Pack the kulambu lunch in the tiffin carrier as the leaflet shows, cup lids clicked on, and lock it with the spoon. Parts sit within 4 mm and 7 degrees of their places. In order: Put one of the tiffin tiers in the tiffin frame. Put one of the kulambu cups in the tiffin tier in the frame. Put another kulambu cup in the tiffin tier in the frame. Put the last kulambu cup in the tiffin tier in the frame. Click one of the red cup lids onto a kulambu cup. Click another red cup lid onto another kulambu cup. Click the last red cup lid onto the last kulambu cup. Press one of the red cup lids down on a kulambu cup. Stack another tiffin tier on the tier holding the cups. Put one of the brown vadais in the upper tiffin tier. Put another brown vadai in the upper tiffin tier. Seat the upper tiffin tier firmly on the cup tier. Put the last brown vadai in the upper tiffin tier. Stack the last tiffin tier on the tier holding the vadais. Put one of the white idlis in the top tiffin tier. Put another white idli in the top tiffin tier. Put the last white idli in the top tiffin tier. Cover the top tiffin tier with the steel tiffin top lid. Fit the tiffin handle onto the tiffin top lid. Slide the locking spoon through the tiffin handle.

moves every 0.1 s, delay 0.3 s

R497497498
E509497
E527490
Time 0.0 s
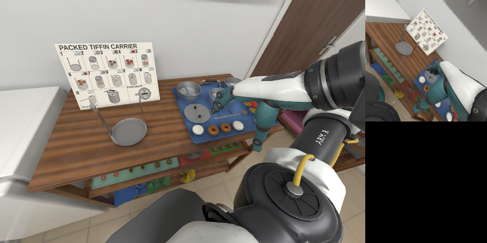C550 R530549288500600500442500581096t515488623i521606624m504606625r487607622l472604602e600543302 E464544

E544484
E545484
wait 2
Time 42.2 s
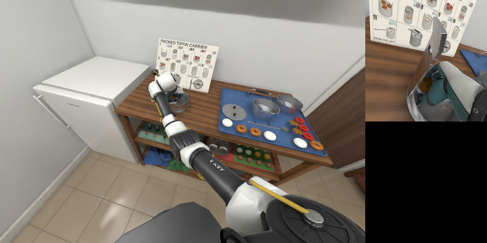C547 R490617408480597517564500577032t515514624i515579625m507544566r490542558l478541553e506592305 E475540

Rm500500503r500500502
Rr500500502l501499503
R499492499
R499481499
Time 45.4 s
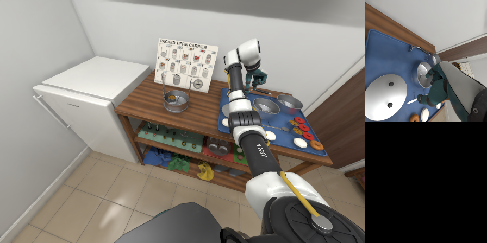C547 R599586388518595473581501559035t515512624i515581625m507543574r490540566l479539559e557577318 E475540

R537515465496502496500
R533514467497502497500
R525511471498502498500
R516509477498502499500
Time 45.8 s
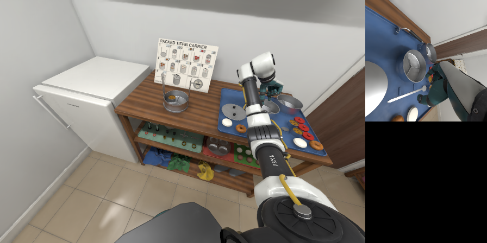C547 R617593374523591465583500556035t515512624i515581625m507543574r490540566l479539559e575585308 E475540

R508506485
hold
hold
hold
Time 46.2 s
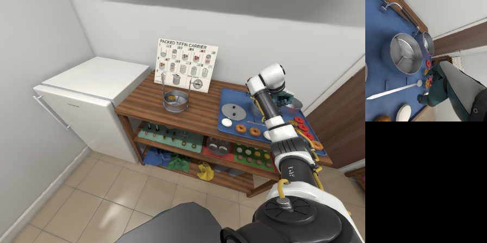C547 R626598364525589462584500554035t515512624i515581625m507543574r490540566l479539559e593585295 E475540

R500498498
hold
hold
B500497495
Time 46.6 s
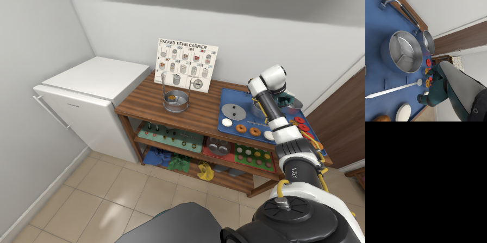C547 R626599363524589462584500554035t515512624i515581625m507543574r490540566l479539559e596584293 E475540

B500488481
B500478464
B500472454
B500473457
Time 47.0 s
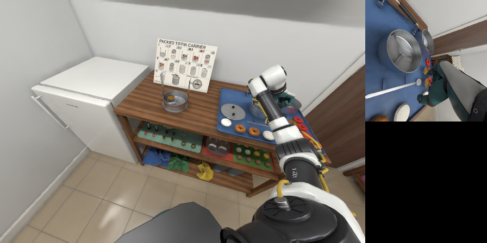C547 R627598363525589462584500554035t515512624i515581625m507543574r490540566l479539559e596584293 E475540

B500481469
hold
hold
hold
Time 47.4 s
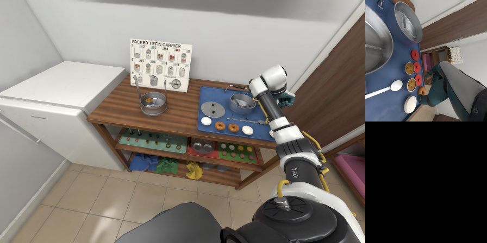C547 R626600363524589461584501554035t515512624i515581625m507543574r490540566l479539559e593584292 E475540

hold
hold
hold
hold
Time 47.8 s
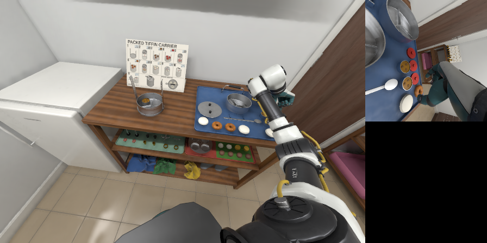C547 R626598363525589462584500554035t515512624i515581625m507543574r490540566l479539559e597584293 E475540

hold
hold
hold
hold
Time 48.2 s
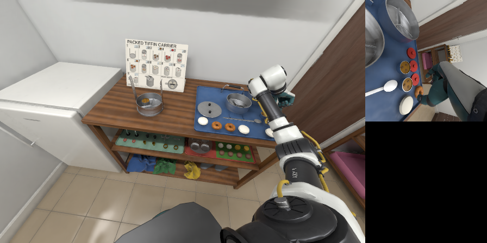C547 R626599363524589462584500554035t515512624i515581625m507543574r490540566l479539559e595584292 E475540

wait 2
R499508498
R499519498
R500526498
R500526498
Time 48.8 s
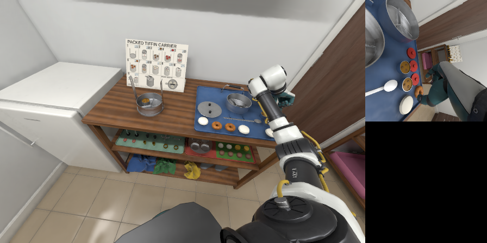C547 R627599363524589462584500554035t515512624i515581625m507543574r490540566l479539559e596584293 E475540

R499523498
R499520498
R499516498
R499513498
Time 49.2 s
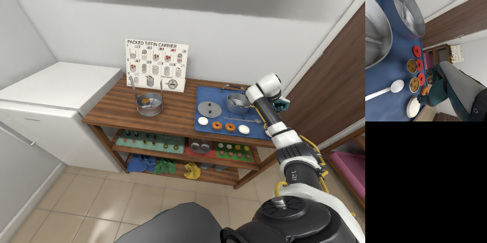C547 R627609363524589462584500554035t515512624i515581625m507543574r490540566l479539559e596587290 E475540

R500510499
R500506499
hold
R499499498
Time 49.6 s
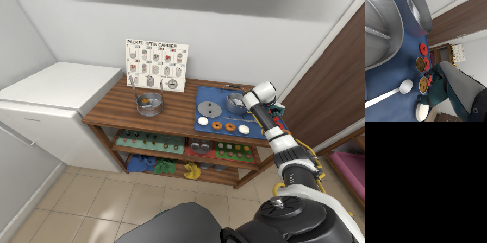C547 R626617363524589462584500554035t515512624i515581625m507543574r490540566l479539559e596590288 E475540

hold
hold
Rt500505500i500495500
hold
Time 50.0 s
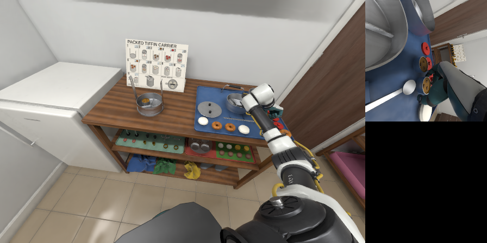C547 R626619363524589462584500554035t515512624i515581625m507543574r490540566l479539559e595591288 E475540

Rt500505500i500495500
Rt500504500i500495500
Rt500504500i500495500
Rt501502500i501497500
Rt500506499i501493499m500500498r500500498l500500499
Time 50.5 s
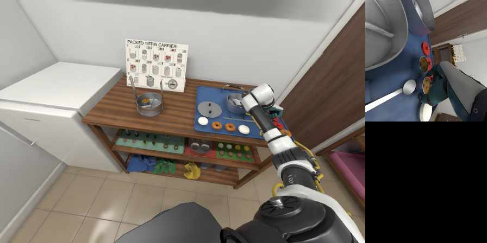C547 R626619363524589462584500554029t515516624i515577625m507543574r490540566l479539559e595591288 E475540

Rt500508498i501491498m500500497r500500497l500500497
Rm500500497l501500497
Rt501510499i501491499m500500497r500500497
Rm500500497r500500497l501501498
Rm500500497l500500498
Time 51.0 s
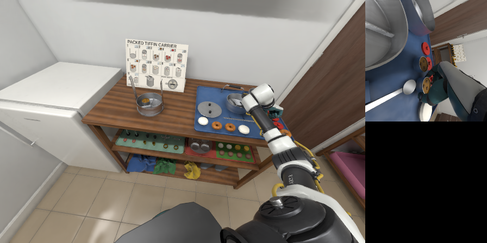C547 R626619363524589462584500554026t515517624i515574625m507543572r490540564l479539557e595591288 E475540

Rm500500497r500500497l500500498
R500496499m500500497l500500498
R500487499m500500497r500501497l500501498
R498475500
R491464505500498500500m500501497r500501498l500501498
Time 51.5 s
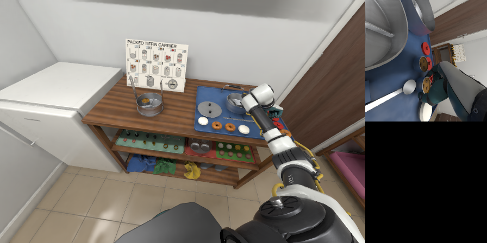C547 R626619363524589462584500554026t515518624i515575626m507543568r490540561l479539554e595591288 E475540

R482459512500495500500
R473460518500492499500
R466463521500490499500m500501499r500501499l500501499
R461466522500488500500
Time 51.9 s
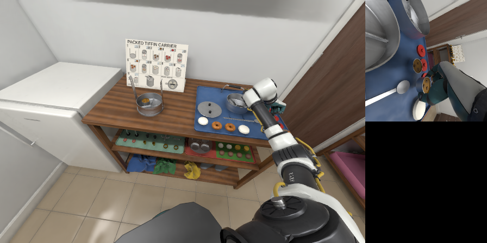C547 R625611364525589462584500555026t515518624i515575626m507544565r490541558l478540552e594589291 E475540

R459467522500487500500
R458470521501486499500r500501499
R456472521501485499500
R455474520501483500500
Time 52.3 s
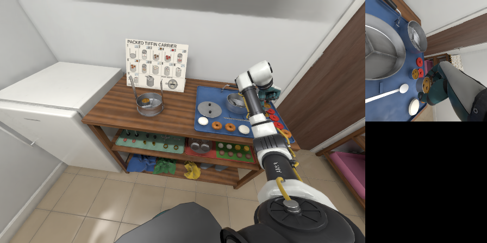C547 R612595373530589466575500566027t515518625i515575626m507545563r490542557l478541551e579590303 E475540

R454475519500483500500
R454476518500483500500
R452476518501482500500
R452477517501482500500
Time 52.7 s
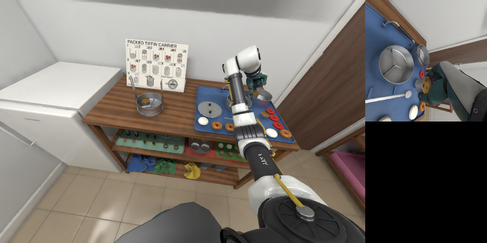C547 R595584383537589474559499581027t515518625i515575626m507545563r490543556l478542550e562588312 E475540

R451478516501481500500
R451479515501482500500
R450480514501482500500
R450481513501483500500
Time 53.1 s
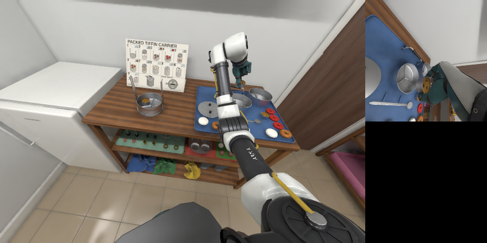C547 R575575392543589485536499593027t515518625i515575626m507545563r490543556l478542550e547583318 E475540

R449482513501483500500
R448483511500484500500
R448484510500484500500
R447485509500485500500
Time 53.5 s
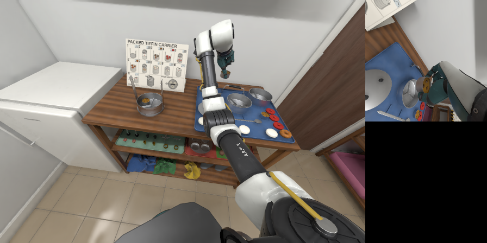C547 R555567399546589497511498599027t515518625i515575626m507545563r490543556l478542550e533578320 E475540

R447486508500486500500
R446487506501487501500
R446490504501488501500
R445492503500489500500
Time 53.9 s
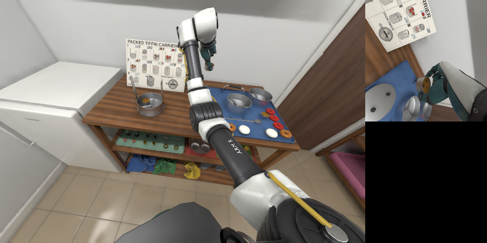C547 R533561405545589507488498599027t515518625i515575626m507545563r490543556l478542550e520570320 E475540

R445494501500490500500
R444497499500491500500
R444501496500492500500
R446505493500493500500
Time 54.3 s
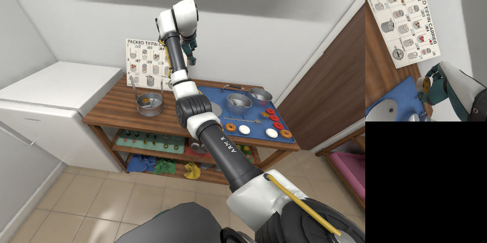C547 R510558408543589515471498596027t515518625i515575626m507545563r490543556l478542550e509562318 E475540

R448510491500494500500
R451518488500495500500
R455525485500495500500
R463534483500495500500
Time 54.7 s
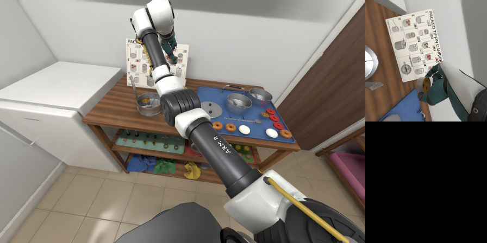C547 R487558408542589519459499591027t515518625i515575626m507545563r490543556l478542550e499556314 E475540

R472540482
R482547482
R491549484500501500500
R500548487
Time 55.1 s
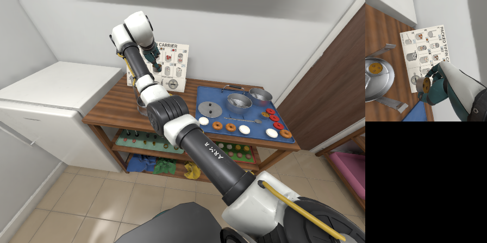C547 R468569403540589522453500588027t515518625i515575626m507545563r490543556l478542550e491561308 E475540

R505543490499501500500
R507533493
R506523495
R504512497
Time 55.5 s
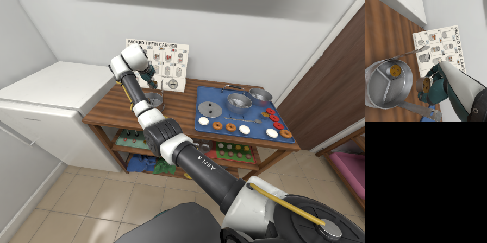C547 R464590397540589522453500588027t515518625i515575626m507545563r490543556l478542550e489578301 E475540

hold
hold
hold
hold
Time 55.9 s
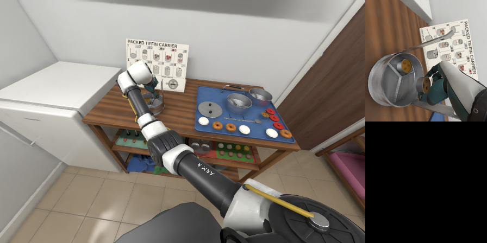C547 R466601395540589521453500588027t515518625i515575626m507545563r490543556l478542550e490586298 E475540

R500507499501500500500
R500515499
R500520498
R500519499
R500519499
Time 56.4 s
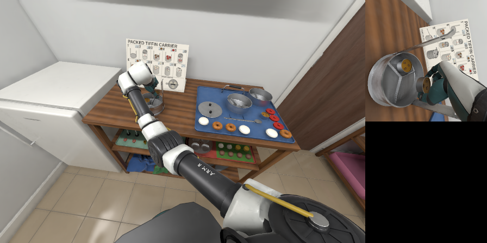C547 R466602396540589521453500588027t515518625i515575626m507545563r490543556l478542550e490587298 E475540

R499515499
R499513498
R500510498
R500507498
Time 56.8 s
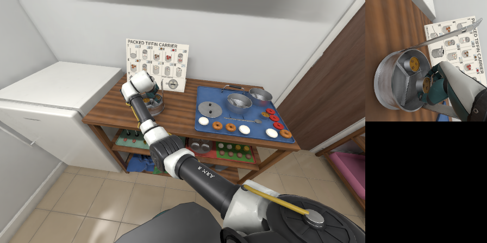C547 R466611396540589522453500588027t515518625i515575626m507545563r490543556l478542550e491591296 E475540

R500504499
R499501499
hold
hold
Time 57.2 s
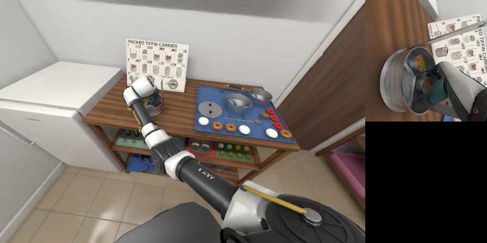C547 R466617396540589522453500588027t515518625i515575626m507545563r490543556l478542550e492593295 E475540

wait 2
Rt500505499i500495499
Rt500501500i500499500
Rt500498500i500502500
Rt500496500i500504500
Rt500496500i500504500
Rm500500501
Rt500499500m500499505r500497503l500499501
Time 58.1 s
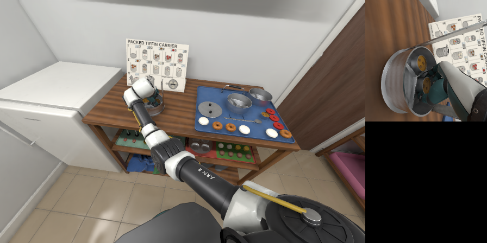C547 R466618396540589522453500588029t515516625i515577626m507545563r490543556l478542550e492593295 E475540

Rm500498507r500498506l501498505
Rm500498508r500499505l500499504
Rm500500506r500500503l501499506
Rm500500504r500500502
Rr500500502l501499504
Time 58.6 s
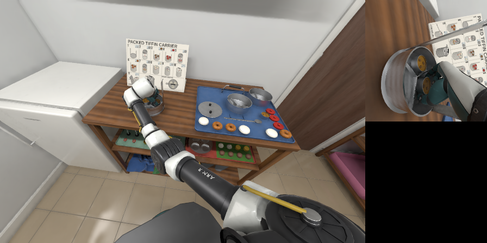C547 R466618396540589522453500588033t515513624i515580626m507544567r490540559l478540552e492593295 E475540

Rm500500501r500500502l500500502
R500493499r500500502
R500482498r500500502l500500501
R500468496t500499500i500501500m500500501r500500502
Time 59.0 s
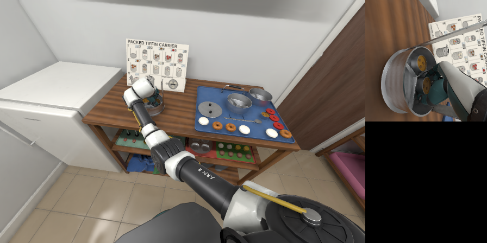C547 R466618396540589522453500588033t515513624i515580626m507543573r490540563l479539558e492593295 E475540

R499457491500500501500
R499450487500499501500i500501500
R501447483500498502500
R504445482499498503500
